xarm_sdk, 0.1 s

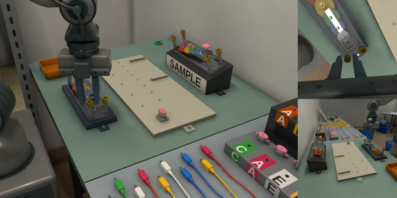R 284 -94 895, 0 0 -100, 88 -48 0, 23. Camera 112 -695 1275, 41 74 -53, 88 -48 1
arm.set_servo_cartesian([284.2, -94.3, 895.4, -180.0, 0.0, 61.6])
arm.set_gripper_position(181)

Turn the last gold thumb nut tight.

arm.set_servo_cartesian([284.2, -94.3, 898.0, -180.0, 0.0, 89.9])
